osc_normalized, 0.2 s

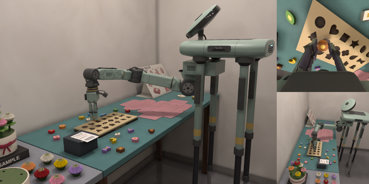R 590 504 886, -2 -1 -100, 50 -87 0, 34. Base. Camera -411 1501 1331, 56 -80 -22, -82 -56 -2

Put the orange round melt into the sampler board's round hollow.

[0.189, 0.145, -0.041, 0.003, -0.003, 0.004, 0.52, 0.000, 0.000, 0.000]
